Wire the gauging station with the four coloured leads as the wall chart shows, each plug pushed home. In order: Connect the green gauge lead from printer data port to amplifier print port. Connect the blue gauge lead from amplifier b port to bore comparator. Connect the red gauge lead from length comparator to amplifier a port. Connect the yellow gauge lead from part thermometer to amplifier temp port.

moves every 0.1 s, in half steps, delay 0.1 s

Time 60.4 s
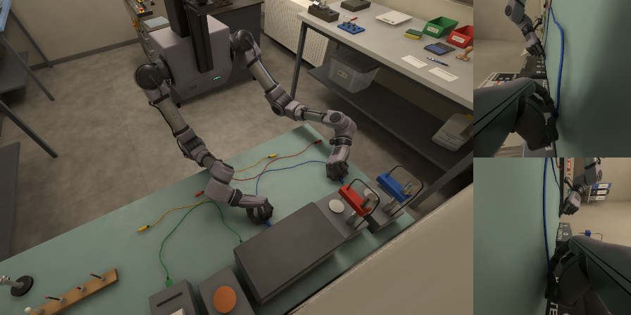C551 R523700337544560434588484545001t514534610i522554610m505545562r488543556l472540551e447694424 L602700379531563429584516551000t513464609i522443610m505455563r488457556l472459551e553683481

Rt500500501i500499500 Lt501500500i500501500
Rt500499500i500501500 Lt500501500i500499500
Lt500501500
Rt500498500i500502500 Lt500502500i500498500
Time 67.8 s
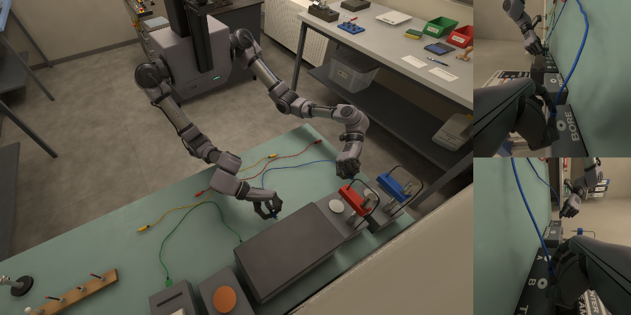C551 R530688335542562434589485542001t515535608i522557610m505545563r488543556l472540551e455688421 L607688372531563429585516550001t515464608i522442610m505455562r488457555l472460551e557672472

R506524487502504501500 L505522486503496500500
R508514486 L505512486502498501500
R508506486 L506506487
R508502489 L506500487
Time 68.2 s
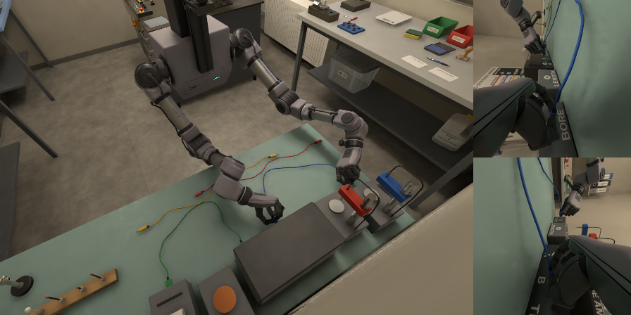C551 R531692332540563434590485540001t515535608i522557610m505545563r488543556l472540551e455687419 L608692369532565430584516552001t515464608i522442610m505455562r488457556l472460551e557669469

R507498493 L504500491
R505498496 L500500493
R505500496 L502500494
R500500493 L505500496
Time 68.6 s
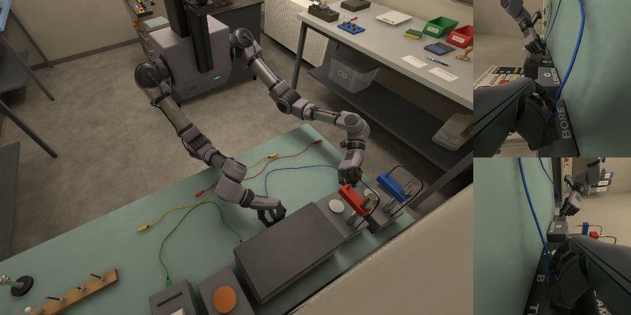C551 R532692330540563434590485540001t515535608i522557610m505545563r488543556l472540551e456685418 L608692367532565430584515552001t515464608i522442610m505455562r488457555l472460551e558667467

R499498492 L507498497
R501498491 L507496493
R505496489500500500500t503512495i499489493 L505496489498498499500t503490495i499511493
R508494486t504514493i499487491 L506494485t503487494i499513492
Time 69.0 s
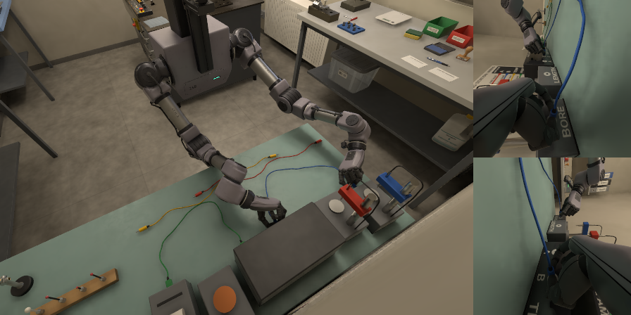C551 R532692330540564434590485540001t515535608i522557609m505545563r488543556l472540551e456685417 L609692367532565431584515552001t515465608i522443609m505455562r488457556l472460551e558665466

R509494484t504516492i499485489 L508496486498500499500t503485492i499515490
Rt504518491i499483488 L508494486t503483491i499516489
R508494486t504521489i499481487 L508494486t503481489i498518487
Rt504522488i499481486 L506494487t504479488i499520486
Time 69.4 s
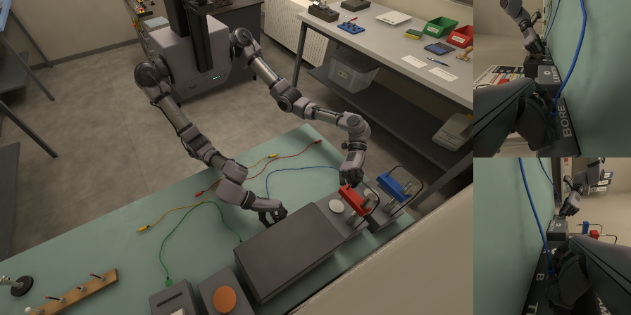C551 R533692329540564434590485540001t516535608i522557609m505545563r488543556l472540551e456684416 L609692366532564430584515552001t516465608i522443609m505455562r488457556l472460551e558663465

R506494487
hold
hold
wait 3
R503498492500500500500t502511495i499489494 L505498493t502489495i499511494
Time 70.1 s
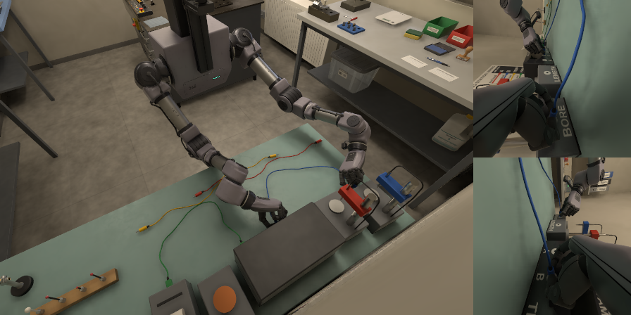C551 R533692329540564434590485540001t516535608i522557609m505545563r488543556l472540551e456684416 L609692366532564430584515553001t516465608i522443609m505455562r488457556l472460551e558664465

R500498497t500500501i500499500 L502500497500498500500t500499500i500501500
R501500498t500499500i500501500 L501500498t500501500i500499500
R501500498
R501500498502500501500t500499500i500501500 Lt500501500i500499500
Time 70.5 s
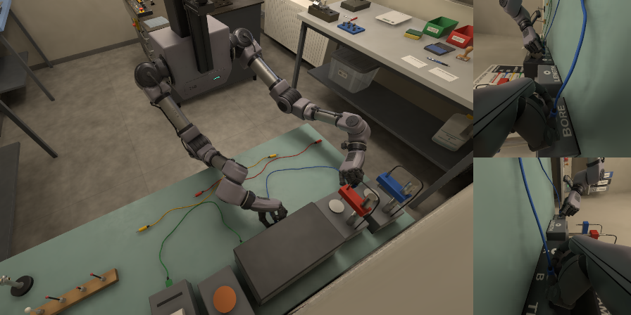C551 R533692329540564434590485540003t515533608i522558609m505545563r488543556l472540551e456684416 L610692366533564431583515553003t515466608i522441609m505455562r488457556l472460551e558666466

R500500500t500499500i500501500 Lt500502500i500499500
R498500503500498500500t500496500i500504500 L498500503500502500500t500505501i500496500
R495500507498498499500 L497500508498504499500t500504500
R494500513497498498500i500503500m500499503r500499503l500499502 L495500514497504498500t500502500i500497500m500501504r500501503l500501503
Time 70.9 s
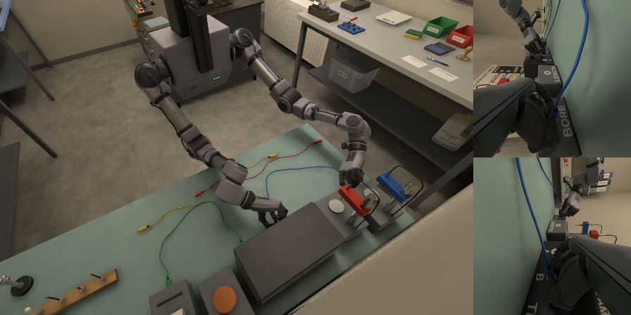C551 R533692329541564435590485541008t515530608i522561609m505545563r488543556l472540551e456685417 L609692366532564430584515552008t515470608i522438609m505455562r488457556l472460551e558666467

R493500517497496498500t500499500i500502500m500499506r500499505l501498505 L493500517496504499500m500501506r500501505l501502505
R492500514r500499505l501498506 L492500514497504500500m500500507r500501505l501502506
R494500508498498499500m500500506r500499505l500499505 L496500509498504499500m500500506r500501506
Rm500500506r500499505l500500504 Lm500500506r500501505l500500503
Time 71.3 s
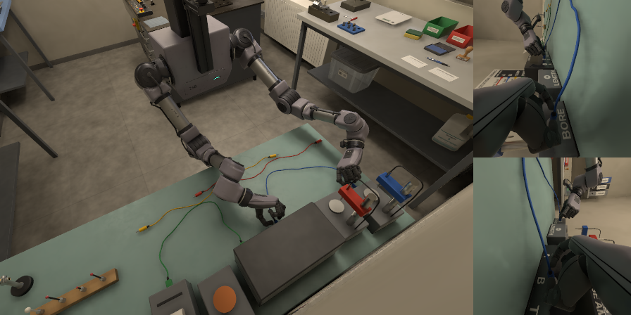C551 R531692332543562434589484543009t515529608i522563609m505544569r489541562l473537557e454687419 L608692369530562428586516549009t515470608i522437609m505456570r488459562l473462557e558670470

Lr500501504l500500502
Lr500501502
Rm500500501r500500501
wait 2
R500500503t500504500i500497500 L499500502t500497500i500503500
R502502504498500499500t500505500i500496500 L499502502500502500500t500495500i499505500
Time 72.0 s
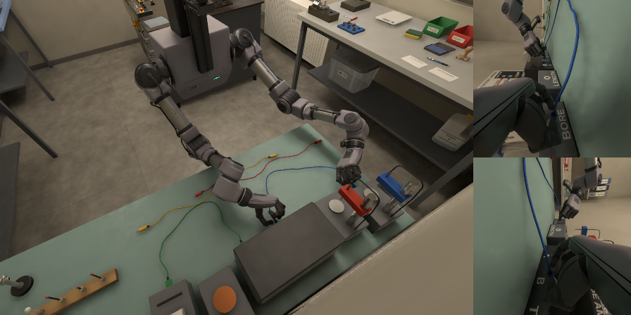C551 R531692333543562434589484543006t515531608i522562609m505543574r489540566l473538559e454687419 L608692369530562427586516549006t515469608i522439609m505456574r489460566l473462559e558670470

Ri500496500
Rt500503500i500496500 Lt500497500i499505500
Ri500496500 Lt500498500i499505500
Rt500497500i500496500 Lt500498500i500499500
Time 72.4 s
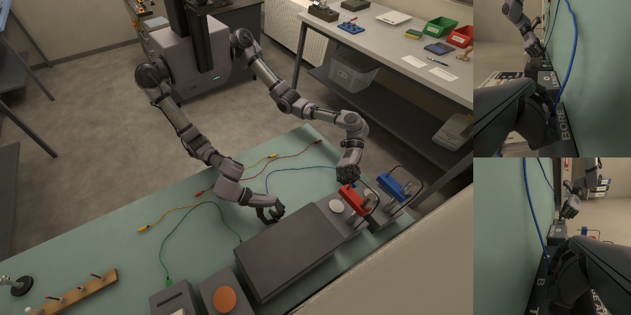C551 R531692333543561434589484543001t515534608i522557609m505543574r489540566l473538559e454687420 L608692370530562427586516548001t515466608i522443610m505456574r489460566l473462559e558670470

Ri500496500 L500500500t501498498i500503498
Rt501504498i500497498 Lm500500498r500500498l500500499
R500498497t502515494i499490493m500500497r500500497l500500498 L500496497t501497499i500506498l500500498
R498496496t503523489i499483488 L501494498t501496499m500500497r500500498
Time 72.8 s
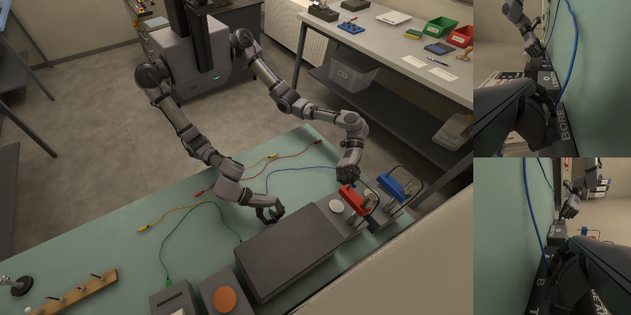C551 R531692333543561434589484543001t516533608i522555609m505543573r489540565l473538559e454687420 L607692370530562427586516548001t516466608i522444609m505456572r489460564l473462558e558670470

R504494491t503523487i498480485m500500497r500500497l500500497 L506492492t501495498i500506497r500499498l500500498
R509492484t504523487m500500497r500500497 L508494486t501493497i500507496m500500497r500499498l500499498
R513492478m500500497l500500498 L510494478m500500497r500499497
R515490471m500500497r500500497l500500498 L514492473t501491497l500499498
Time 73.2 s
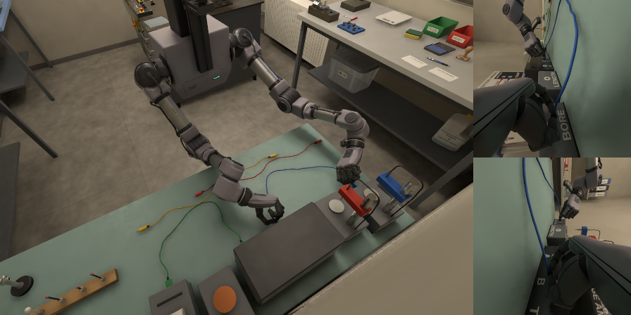C551 R532692333543562435589484543001t516534608i522556610m505544569r489540561l473538556e455686418 L608692369529562428586516548001t516466608i522444609m505456569r488459562l473462556e559667468

Ri498479484m500500497r500501497l500500498 L513490475i499508496
R513488475 Lt500490496
Rt503524487i498479485m500500497r500501497l500501498 L506492487t500489495i499509495
R508494486 L505494489t501488495
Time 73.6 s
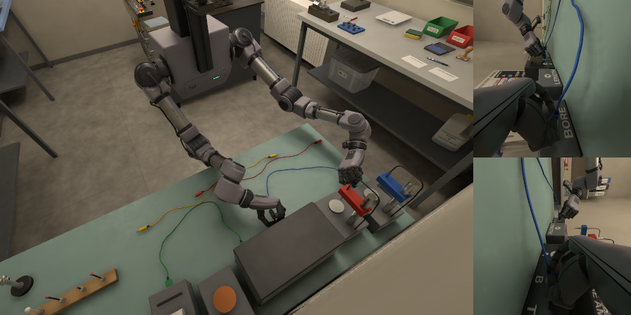C551 R533691330543562434589484543001t516534608i522555609m505544566r488541558l473538553e455685417 L609692367529562427586516548001t515466608i522444609m505456568r488459560l473461554e559664466

R502498497 L501498498i499510495
R499500502t504524486m500501498r500501499l500501498 L498500506t502487494
R498502503 L497502508i499511493m500500499r500500499
Lt503485492i499513492m500500498r500500498l500500498
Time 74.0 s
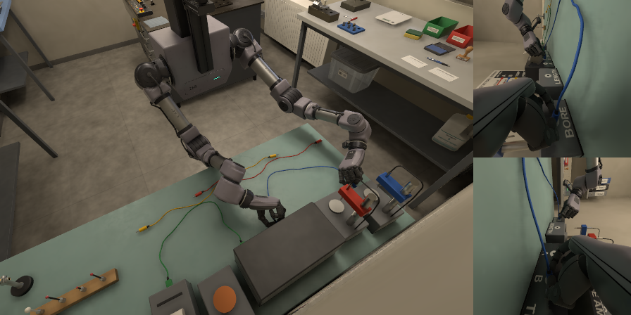C551 R532691330543561434589484543001t515534609i522555610m505545563r488543556l472539551e455686418 L609691367530562427586516548000t514465609i522444610m505456567r488459560l473461554e559667468

Lt503487493i499512493m500500497r500499497
Lt504485492i499514492m500500497l500499498
L499500502t504486492i499513492r500499498l500499498
Lt504488494i499511494m500499498
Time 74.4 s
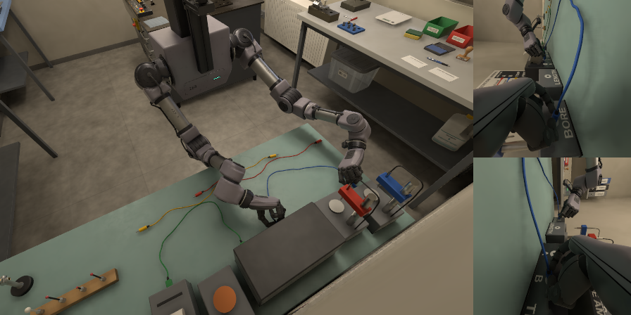C551 R532691330543561434589484543001t515534609i522555610m505545563r488543556l472539551e455686418 L609692368530562427586516548000t513465609i522445610m505456564r488458557l472460552e559667468

hold
hold
L500500497i499511493
L501500496
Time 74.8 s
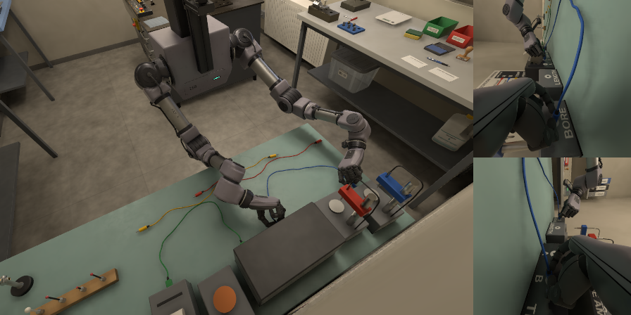C551 R532691331543561434589484543001t515534609i522555610m505545563r488543556l472539551e455686418 L608692368530562427586516548001t514465609i522445610m505455563r488457556l472460551e559667468

L502500494t504486493i499512492
Rt506524485l500501500 L503500492t504484492i499514491
Lt504482490i499516489
Lt504480488i498517487
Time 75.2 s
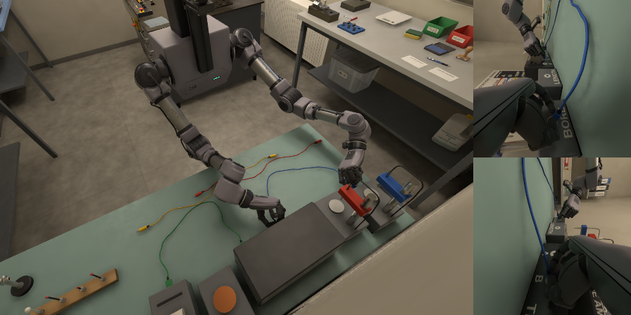C551 R532691331543561434589484543001t515534609i522555610m505545563r488543556l472540551e455686418 L609692367530562427586516548000t515465609i522445610m505455563r488457556l472460551e559666467

Lt505478487i499519486
Lt505477486i499520485
Lt505476485
Li498521484
hold
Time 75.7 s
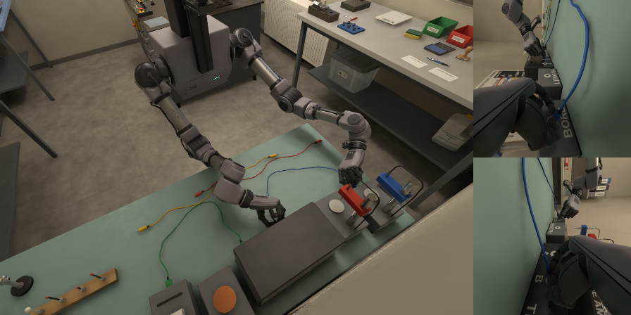C551 R532691331543561434589484543000t515534609i522555610m505545563r488543556l472540551e455686418 L609692367530562427586515548000t515465609i522445610m505455563r488457556l472460551e559666467

hold
Lt503487494i499511493
Lt501500500i500501500
Lt500501500i500499500
hold
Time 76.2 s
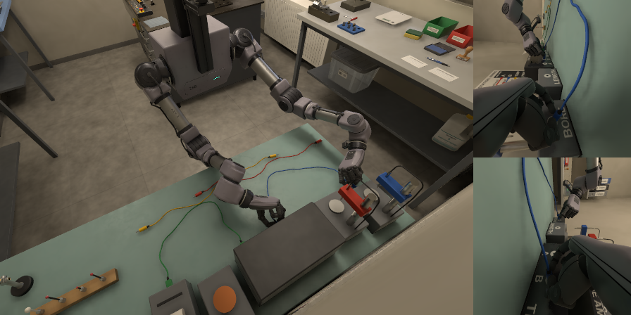C551 R532691331543561434589484543000t515534609i522555610m505545563r488543556l472540551e455686418 L609692367530562427586516548001t515466609i522445610m505455563r488457556l472460551e559665467

Lt499502500i500496500m500501502r500501501l500501501
Lt500505500i500493500m500501505r500501505l500501504
Lt501505500i501493500m500502507r500502506l501502505
Lm500501507r500502506l500502505
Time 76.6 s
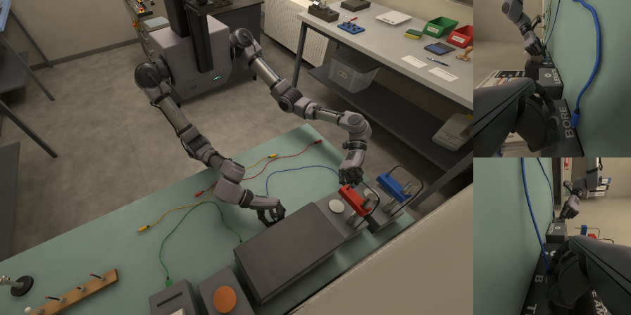C551 R532691331543561434589484543000t515534609i522555610m505545563r488543556l472540551e455686418 L609692366530562427586516548006t515469609i522440610m505456566r488459559l473461554e559665467

Lt500501500m500500506r500501505l500501504
Ll500500503
hold
Lm500500501r500500501
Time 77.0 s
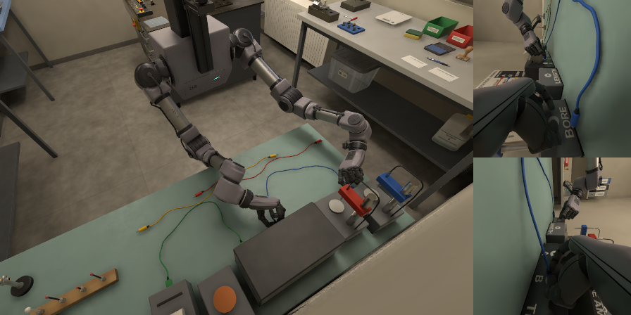C551 R532691331543561434589484543000t515534609i522555610m505545563r488543556l472540551e455686418 L609692366530562427586516548009t515471609i522437610m505457574r489460566l473463559e559665467

hold
Rt506524484 L499500502
hold
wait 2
L498502506
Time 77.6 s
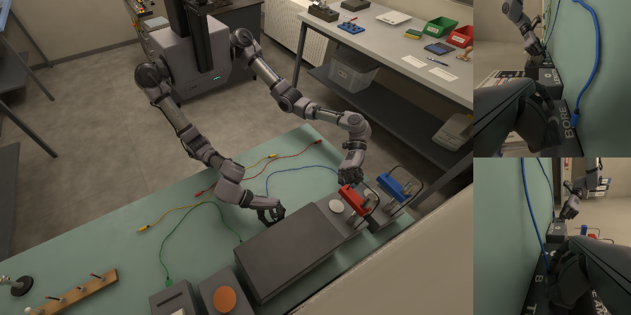C551 R532691331543561434589484543000t515534609i522555610m505545563r488543556l472540551e455686418 L609692366530562427586516548009t515471609i522437610m505457574r489460566l473463559e559665467

L498506510
L496512512497500500500
L496514512
L499512509
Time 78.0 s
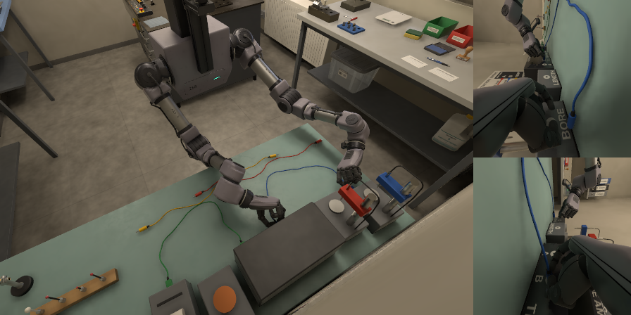C551 R532691331543561434589484543000t515534609i522555610m505545563r488543556l472540551e455686418 L608694369530561426586516548009t515471609i522437610m505457574r489460566l473463559e558669470

L499506504
hold
hold
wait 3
Rt504513493i499489493 L505498503500496500500
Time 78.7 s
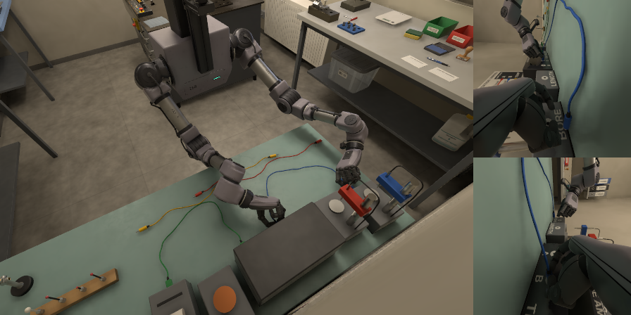C551 R532691331543561434589484543000t515534609i522555610m505545563r488543556l472540551e455686418 L608694369529561426586516548009t515471609i522437610m505457574r489460566l473463559e558670470

R500500500t500501500i500499500 L509498504500490500500
Rt500499500i500501500 L511506505503486500500
Rt500499500 L509516504503482500500
Rt500499500i500502500 L505528503502482501500
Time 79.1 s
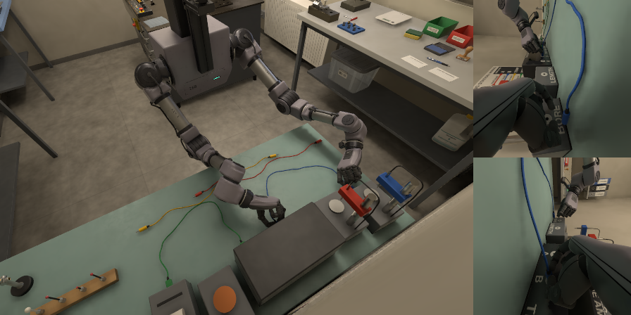C551 R532691331543561434589484543002t515533610i522556610m505545563r488543556l472540551e455686418 L610696370537562430581516557009t515471609i522437610m505457574r489460566l473463559e556673471

R500500500t500498500 L502532501502484501500
Rt500494500i500506500m500500501 L500528500500488500500
Rt501493499i501508499m500499505r500498505l500499504 L501518498501492498500
Rt501496499m500500506r500499505 L500510500
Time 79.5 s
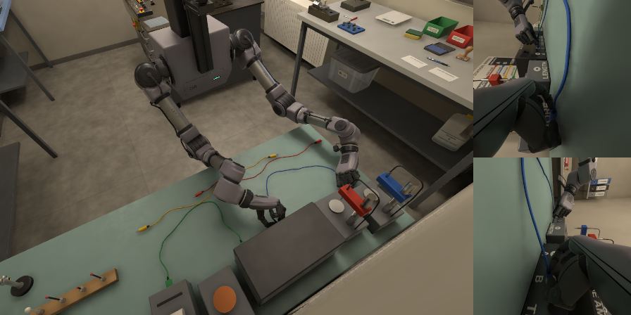C551 R532691331543561434589484543010t515528609i522562610m505544564r488542557l472540552e455686418 L611701370543562434575516564009t515471609i522437609m505457574r489460566l473463559e553677472

R500498500t500500499m500500506r500500506l500499504
R497492505t500501500m500500506r500499505l500499504 L500508503500500500500
R495480511m500499505r500499505l500499504
R489468519i500499500r500499503l500499503
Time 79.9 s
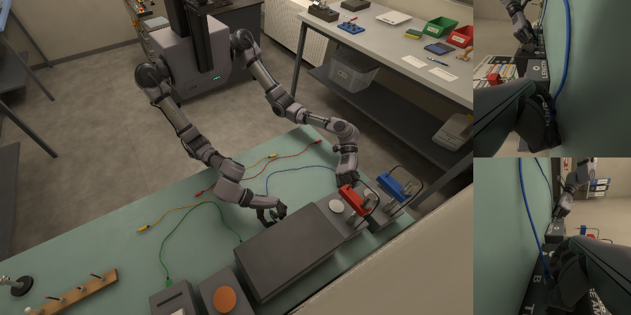C551 R532689331543561434589484543011t515528609i523565610m505544572r489540564l473538557e455686418 L611701370543562434575516564009t515471609i522437609m505457574r489460566l473463559e553677472

R486458527l500499502 Lt501500500
R482456533m500500501 Lt501500499
R482458533
R485470529 Li500499501
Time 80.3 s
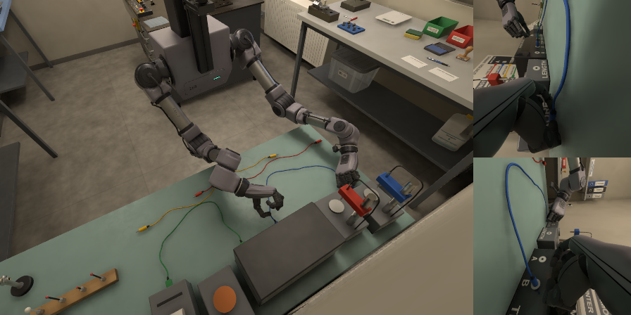C551 R528680338543561434589484543011t515528609i522564609m505543574r489540566l473538559e456687422 L611701370543562434575516564009t516471608i522437609m505457574r489460566l473463559e553677472

R491480520
R495492511
L499508502t500500501
Li500500502
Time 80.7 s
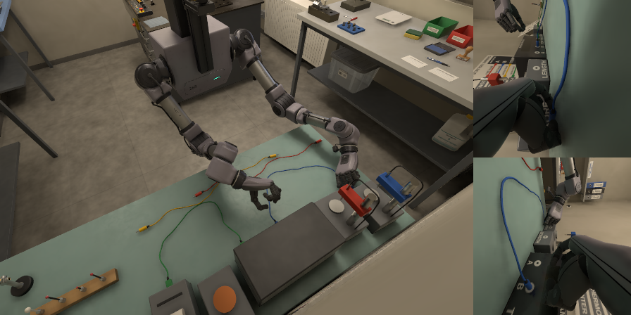C551 R527678341543561434589484543011t515528609i522564609m505543574r489540566l473538559e457688424 L611701370543562435575516564009t515470608i522437609m505457574r489460566l473463559e553677473

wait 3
Lt500497500i500503501
L500510503t500495500i500505500
hold
Lt500497500i500505500
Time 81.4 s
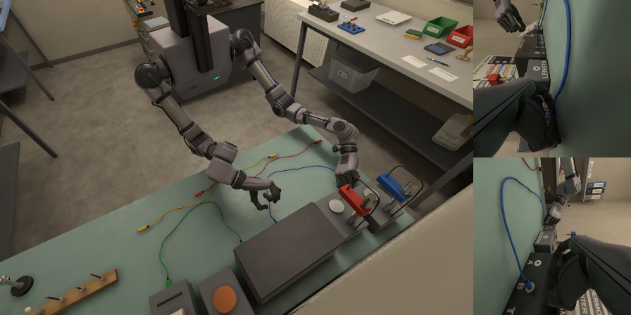C551 R527677340543561434589484543011t515528609i522564609m505543574r489540566l473538559e457688424 L611701370543562434575516564004t515467609i522440609m505457574r489460566l473463559e553677472

L502510504t500498499i500505500
Lt500497499
Lt501498498i500503498
Lt502490495i499511494m500500497r500500498l500500498
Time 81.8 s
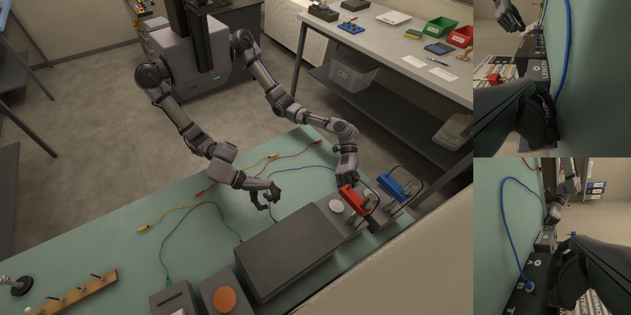C551 R527677340543561434589484543011t515528609i522564609m505543574r489540566l473538559e457688424 L611701370543562434575516564001t515465608i522441609m505457574r489460566l473463559e553677472

Lt503482489i499518488r500500497
Lt503481489i498519488m500500497r500500497l500500497
R499500502 L499500509502502501500t504480489i499520487m500500497r500500497
L496486512502506501500m500500497r500500497l500500498
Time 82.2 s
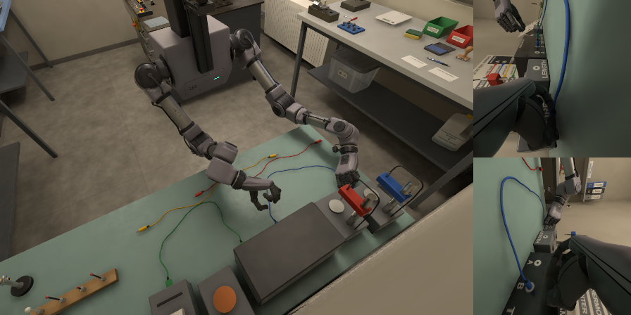C551 R527677340543561434589484543011t515528609i522564609m505543574r489540566l473538559e457688424 L611701370543562434575516564000t514464607i522442609m505457571r489460563l473463556e553677473

L492464514501510498500m500500497r500500497l500500498
L491446513500514497500t505484492i499517489m500500497r500500497l500500498
L488442511500518500500t504489494i499513492m500500497r500499497l500499498
L485444507499518502500t504486493i499515490m500500497r500499497l500499498
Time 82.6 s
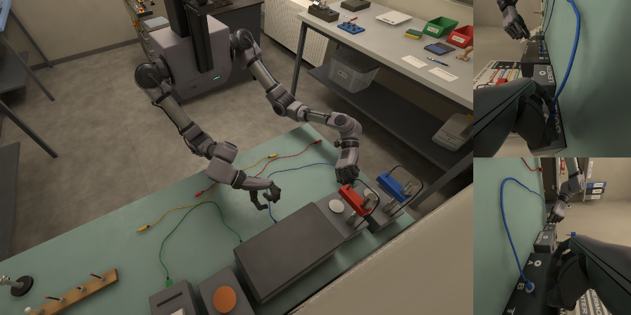C551 R527677341543561434589484543011t515528609i522564609m505543574r489540566l473538559e457688424 L609693373538562432580515558000t514464608i522442609m505457567r489460559l473462554e556676474

L488456504500516500500t505484491i499516488m500500497l500499498
L490472500502512501500t505482490i499518487m500499498r500499498
L494486498m500499498l500499499
L498496499500502500500t504487493i499514491r500499499l500499499
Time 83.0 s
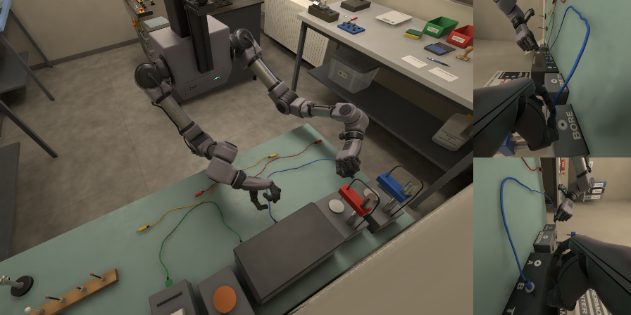C551 R527677341543561434589484543011t515528609i522564609m505543574r489540566l473538559e457688424 L606684373530563428586515549000t514464608i522442609m505456563r488458556l473461552e558673473

L500500500t503492496i499510494m500499498r500499499l500499499
Lm500499499l500499499
Lr500499500
Lm500500501
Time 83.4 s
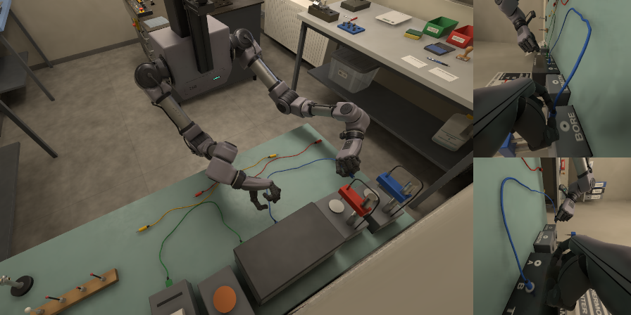C551 R527677341543561434589484543011t515528609i522564609m505543574r489540566l473538559e457688424 L606684373530563428586515549001t515465608i522443609m505455562r488457555l472460550e558673473

hold
hold
L501508498
L502516497502498501500
L503524492503496502500
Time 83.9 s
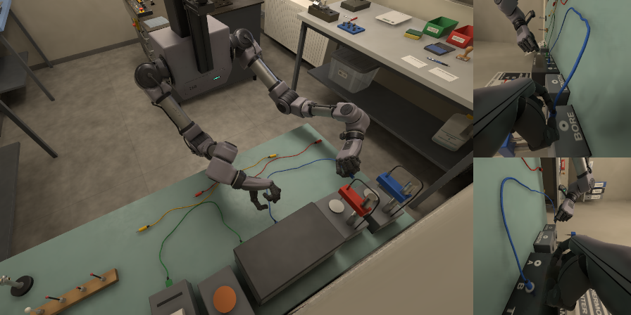C551 R527677341543561434589484543011t515528609i522564609m505543574r489540566l473538559e457688424 L606686373530563428586515550001t515465608i522443609m505455562r488457555l472460550e558673473

L502530490503496502500
L504528488502496501500
L504522488502496501500
L506512487
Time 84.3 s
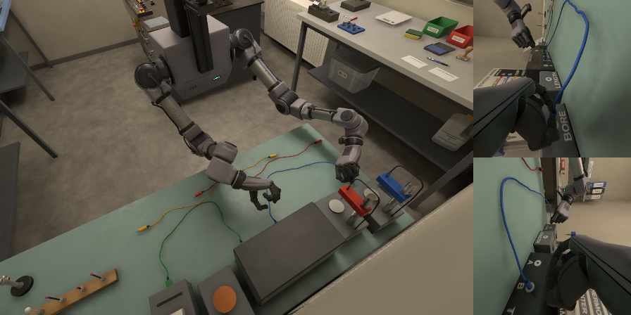C551 R527677341543561434589484543011t515528609i522564609m505543574r489540566l473538559e457688424 L607692371531565431584516552001t515465608i522443609m505455562r488457555l472460550e557672471

L506506487
L505502489
L503500492
L502500494
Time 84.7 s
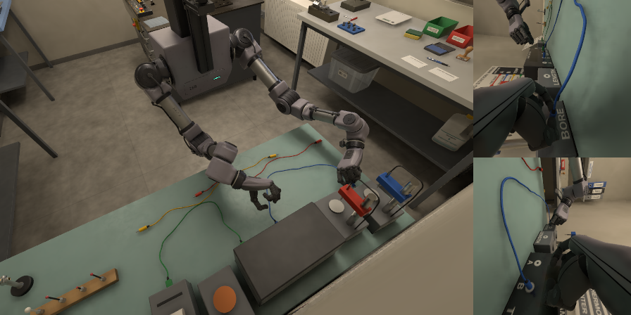C551 R527677341543561434589484543011t515528609i522564609m505543574r489540566l473538559e457688424 L608692368532565431584515553001t515465608i522443609m505455562r488457555l472460550e557669468

L502498494
L505498493
L507498497
L506498495t503490496i499511493
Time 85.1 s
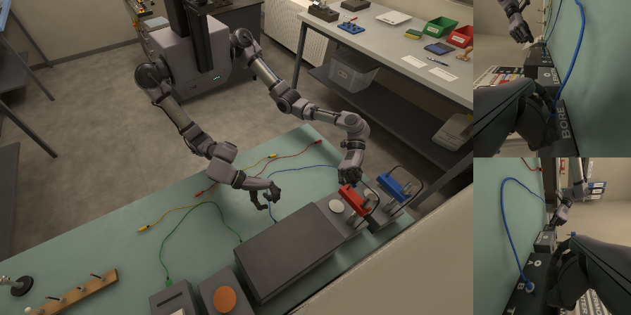C551 R527678341543561434589484543011t515528609i522564609m505543574r489540566l473538559e457688424 L609692368531565431584516553001t515465608i522443609m505455562r488457555l472460550e558667467

L505496489498500499500t503488495i499513492
L506494487t503486493i499515490
L508494486t503483492i499516489
L508496486498498499500t503481490i498518487
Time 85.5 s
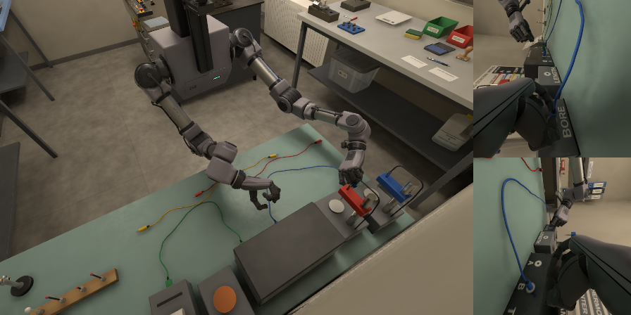C551 R526678341543561434589484543011t515528609i522564609m505543574r489540566l473538559e457688424 L609692367531565430584516552001t516465608i522443609m505455562r488457555l472460550e558665466

L506496487t504479489i499520486
hold
L505496489498500499500
hold
hold
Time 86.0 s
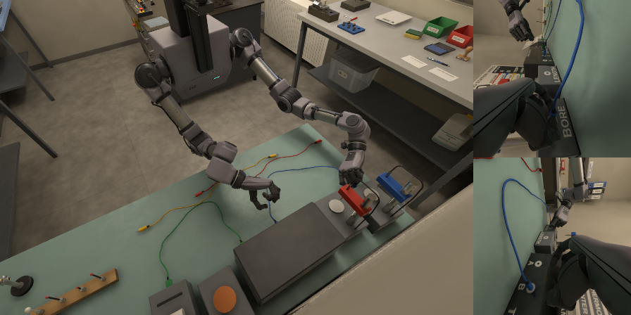C551 R526678341543562434589484543011t515528609i522564609m505543574r489540566l473538559e457688424 L609692366532564430584515553001t516465608i522443609m505455562r488457555l472460550e558665466

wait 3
L509494484498500499500
L509494480
L508494481
L508492486
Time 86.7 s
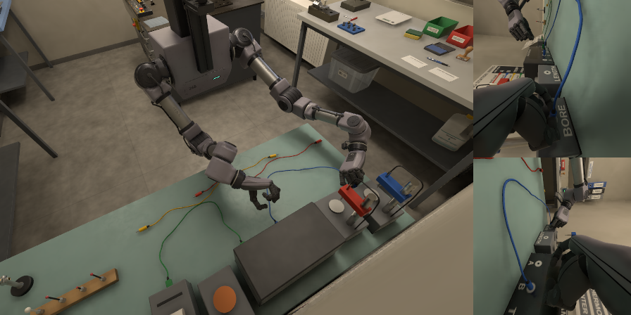C551 R526678341543561434589484543011t515528609i522564609m505543574r489540566l473538559e457688424 L610692365532564430584515552002t516465608i522443609m505455562r488457555l472460550e558663465

Lt503478488i499519487
hold
hold
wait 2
L505496493t501489495i499511494
